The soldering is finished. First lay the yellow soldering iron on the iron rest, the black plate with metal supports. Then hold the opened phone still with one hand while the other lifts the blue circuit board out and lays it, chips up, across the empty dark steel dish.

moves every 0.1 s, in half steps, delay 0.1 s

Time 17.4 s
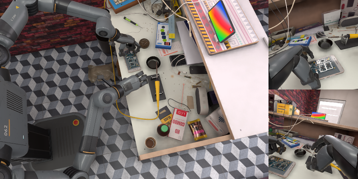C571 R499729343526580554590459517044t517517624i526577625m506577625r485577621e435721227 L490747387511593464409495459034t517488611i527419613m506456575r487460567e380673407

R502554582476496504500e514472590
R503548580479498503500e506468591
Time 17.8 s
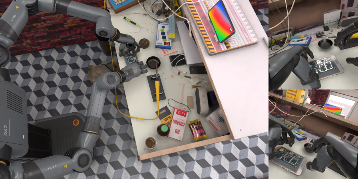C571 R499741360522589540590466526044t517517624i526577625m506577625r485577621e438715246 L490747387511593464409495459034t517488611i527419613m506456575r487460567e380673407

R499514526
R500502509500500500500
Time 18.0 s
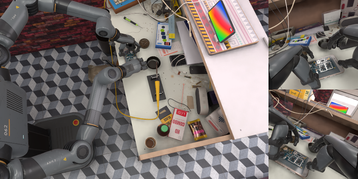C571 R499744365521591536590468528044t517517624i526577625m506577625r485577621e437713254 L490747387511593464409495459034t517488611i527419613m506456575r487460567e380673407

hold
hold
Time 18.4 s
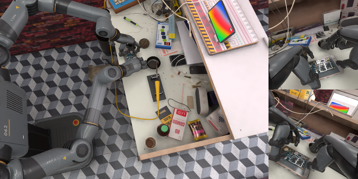C571 R499744365521591536590468528044t517517624i526577625m506577625r485577621e437712255 L490747387511593464409495459034t517488611i527419613m506456575r487460567e380673407

R501520498
R501518498
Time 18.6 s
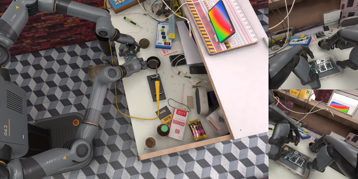C571 R499745365521591536590468528044t517517624i526577625m506577625r485577621e437713255 L490747387511593464409495459034t517488611i527419613m506456575r487460567e380673407

R500510500
R500504500
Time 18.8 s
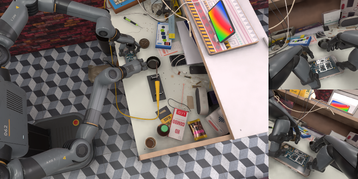C571 R500747365521591536590468528044t517517624i526577625m506577625r485577621e436713255 L490747387511593464409495459034t517488611i527419613m506456575r487460567e380673407

R498504499
R498504499
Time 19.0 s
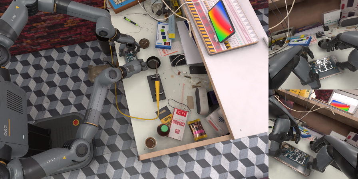C571 R499748365521591537590468528044t517517624i526577625m506577625r485577621e436713255 L490747387511593464409495459034t517488611i527419613m506456575r487460567e380673407

R500504500
hold
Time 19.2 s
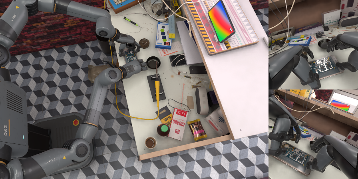C571 R499748365521591537590468528043t517517623i526577625m506577625r485577621e436713255 L490747387511593464409495459034t517488611i527419613m506456575r487460567e380673407

hold
L500508500
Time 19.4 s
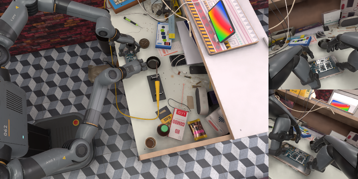C571 R499748365521591537590468528043t517517623i526577625m506577625r485577621e436713255 L490747387511593464409495459034t517488611i527419613m506456575r487460567e380673407

R500506500 L500516500
L500520500499498502500
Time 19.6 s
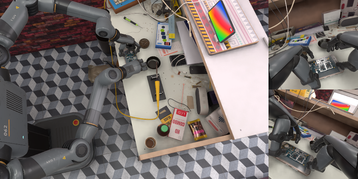C571 R499748365521591537590468528043t517517623i526577625m506577625r485577621e436713255 L490748387511593464409495459034t517488611i527419613m506456575r487460567e380673407

R502504501 L500522500
L502522501
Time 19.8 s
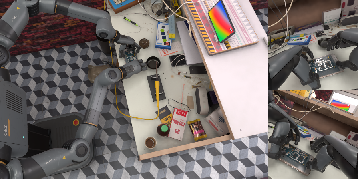C571 R499748365521591537590468528042t517518623i526577625m506577625r485577621e436713255 L490750387511593464409494458034t517488611i527419613m506456575r487460567e380674407

Rt499498500 L501518503
L500514500
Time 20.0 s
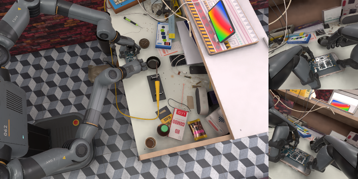C571 R499748365521591537590468528043t517517623i526577625m506577625r485577621e436713255 L490752387511593464409494458034t517488611i527419613m506456575r487460567e381676407

Rt499498501 L498514499500500500500
L497514501
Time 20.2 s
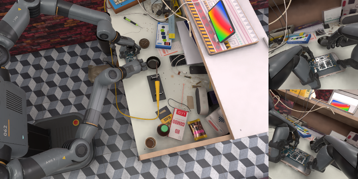C571 R499748365521591537590468528043t517517623i526577625m506577625r485577621e436713255 L490753387512593464409495458034t517488611i527420612m506456575r487460567e381676407

R502506501
Rt500497500
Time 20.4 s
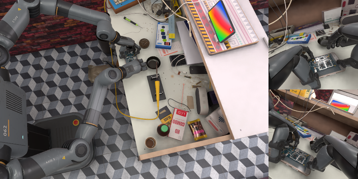C571 R499748365521591537590467528043t517518624i526577625m506577625r485577621e436713255 L490753387512593464409495458034t517488611i527419612m506456575r487460567e381676407

Lt500500501
Lt500497497i500502497
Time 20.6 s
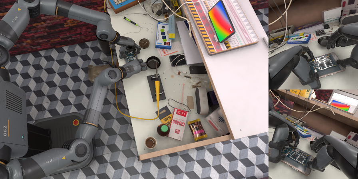C571 R499748365521591537590468528042t517518624i526577625m506577625r485577621e436713256 L490753387512593464409495458034t517488611i527419612m506456575r487460567e381676407

Rt500496500 Lt500495497i500505497
Lt500495497
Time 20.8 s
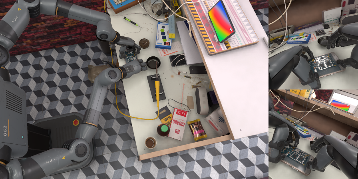C571 R499748365521591537590468528043t517518624i526577625m506577625r485577621e436713256 L490753387512593464409495458033t518487610i527420611m506456575r487460567e381676407

Lt500495498i500505499
Li500502500
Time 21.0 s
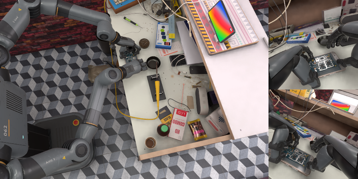C571 R499748365521591537590468528043t517517623i526577625m506577625r485577621e436713255 L490753387511593464409495458028t518484608i527423609m506456575r487460567e381677407

R501506498 Lt500495499i500505499m500500499r500500499
Lt500491498i499509497m500500497r500500497
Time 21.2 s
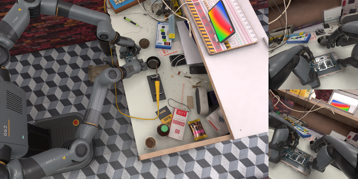C571 R499748365521591537590468528043t517517623i526577625m506577625r485577621e436713255 L490753387512593464409495458028t518484608i527423609m506456575r487460567e381677407

Rt499496500 Lt501488497i499512496
Lm500500497r500500497
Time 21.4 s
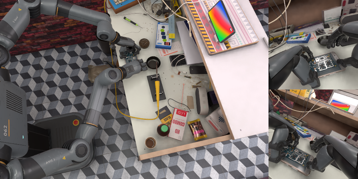C571 R499748365521591537590468528043t517517623i526577625m506577625r485577621e436713255 L490754387512593464409495458028t517484608i527423609m506456573r487460565e381677407

Rt499495500 Lt501488498m500500497r500500497
Lm500500497r500500497
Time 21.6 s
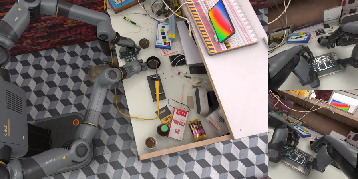C571 R499748365521591537590468528043t517518623i526577625m506577625r485577621e436713255 L490753387511593464409495458027t517483608i527422609m506456571r487460563e381677407

Lm500500497r500500497
Rt498495501
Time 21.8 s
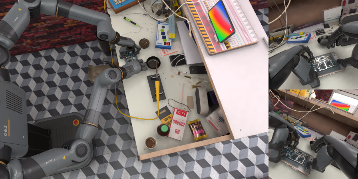C571 R499748365521591537590468528043t517517623i526577625m506577625r485577621e436713255 L490753387511593464409495458028t517483608i527422609m506456569r487460561e381677407

Lm500500497r500500497
hold
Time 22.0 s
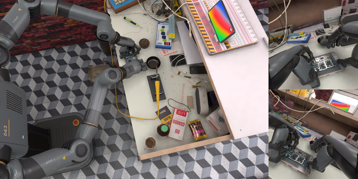C571 R499748365521591537590468528043t517517623i526577625m506577625r485577621e436713255 L490753387511593464409495458028t517483608i527422609m506456568r487460560e381677407

R502506501t498494500 L499504502
L497500507m500500497r500499498
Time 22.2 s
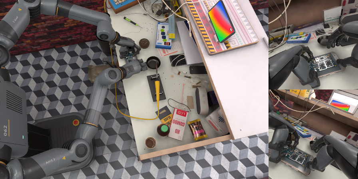C571 R499748365521591537590468528043t517518624i526577625m506577625r485577621e436713255 L490753387511593464409495458028t517483608i527422609m506456566r487460558e381677407

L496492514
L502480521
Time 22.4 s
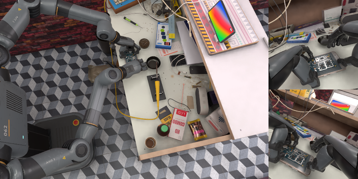C571 R499748365521591537590468528043t517517624i526577625m506577625r485577621e436713255 L490753388511593464409494458028t517483608i527423609m506456565r487459557e381677407

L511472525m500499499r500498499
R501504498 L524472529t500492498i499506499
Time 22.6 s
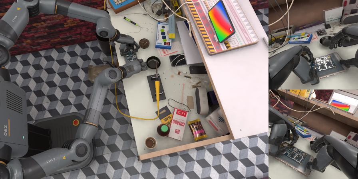C571 R499748365521591537590468528043t516517623i526577625m506577625r485577621e436713255 L490751391511593464409494458013t518474607i526433606m506456564r487459557e380676407

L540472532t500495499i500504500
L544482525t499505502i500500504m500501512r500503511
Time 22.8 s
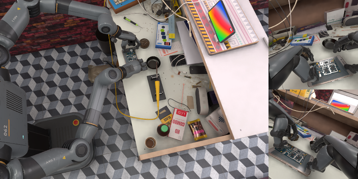C571 R499748365521591537590468528044t516517623i526577625m506577625r485577621e436713255 L493747394511593464409494458009t518470606i526435605m506455563r486457556e381676407

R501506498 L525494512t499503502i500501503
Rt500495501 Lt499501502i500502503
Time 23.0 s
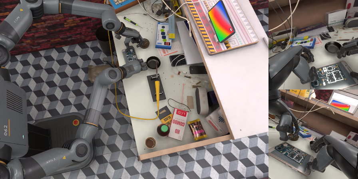C571 R499748365521591537590468528044t516516623i526577625m506577625r485577621e436713255 L497746396511593464409494458009t518472607i526436608m506457569r487459561e384677406

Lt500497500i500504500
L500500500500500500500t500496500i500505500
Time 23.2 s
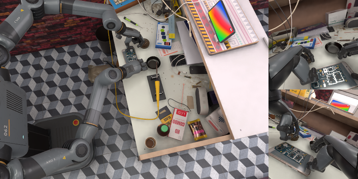C571 R499748365521591537590468528044t517517624i526577625m506577625r485577621e436713255 L497746396511593464409494458008t517472608i525437609m506456575r487460567e385678406

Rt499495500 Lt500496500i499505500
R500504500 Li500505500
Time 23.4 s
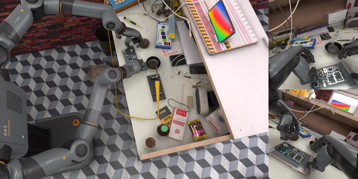C571 R499748365521591537590468528044t517517624i526577625m506577625r485577621e436713255 L497746396511593464409494458005t517470608i525440609m506456575r487460567e385678406

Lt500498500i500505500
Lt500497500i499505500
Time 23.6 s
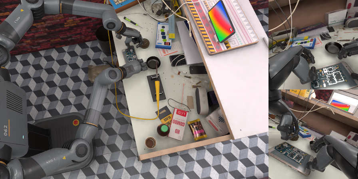C571 R499748365521591537590468528044t517517624i526577625m506577625r485577621e436713255 L498746396511593464409494458001t517468608i525443609m506456575r487460567e385678406

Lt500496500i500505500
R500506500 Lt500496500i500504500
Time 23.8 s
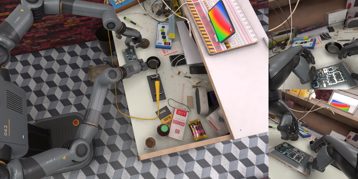C571 R499748365521591537590468528044t517516624i526577625m506577625r485577621e436713255 L498746396511593464409494458000t517466608i525446609m506456575r487460567e385678406

R500504500 Lt500496500
L498502499t500504500i501490500
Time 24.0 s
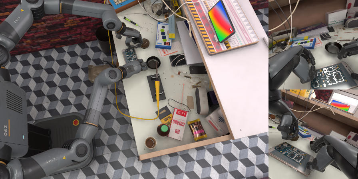C571 R499748365521591537590468528044t517516624i526577625m506577625r485577621e436713255 L497746396511593464409494458000t517464608i524449609m506456575r487460567e385678406

L495502496t500511500i502484500
L489504491500502500500t500516500i502480500
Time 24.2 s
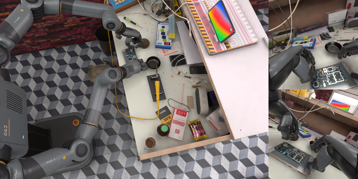C571 R499748365521591537590468528044t517516624i526577625m506577625r485577621e436713255 L497746396511593464409494458000t517465608i525444609m506456575r487460567e385678406

L484504486500504500500t500518500i502481500
L483504485t500516504i501484504
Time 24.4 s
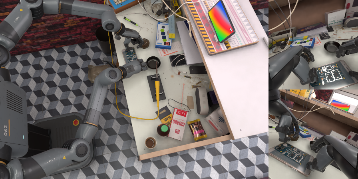C571 R499748365521591537590468528044t517516624i526577625m506577625r485577621e436713255 L496746395510593464409494459015t517475608i526432609m506456575r487460567e384677406

L483504485500504500500i501490504
L483506484
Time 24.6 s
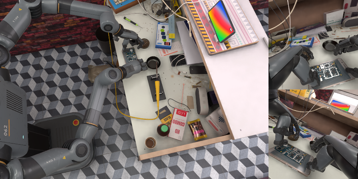C571 R499748365521591537590468528044t517516624i526577625m506577625r485577621e436713255 L494747393510593464409494460030t517485610i527421611m506456575r487460567e382677406

Rt499496500 L483504484499504502500
L484504486
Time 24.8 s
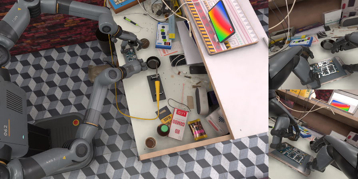C571 R499748365521591537590468528044t517516624i526577625m506577625r485577621e436713255 L492747391509593464408494461034t517488612i527419613m506456575r487460567e381676407

L489504491498502499500
L493502492
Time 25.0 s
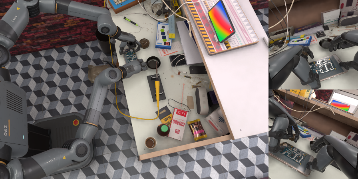C571 R499748365521591537590468528044t517516624i526577625m506577625r485577621e436713255 L490748390509593463408494462034t517489612i527419613m506456575r487460567e380676407

hold
L500500500
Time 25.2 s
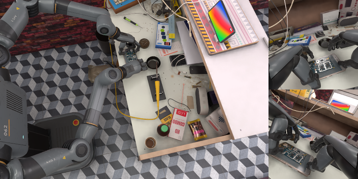C571 R499748365521591537590468528044t517516624i526577625m506577625r485577621e436713255 L490748389509592463407494463034t517489612i527419613m506456575r487460567e379676407

hold
hold
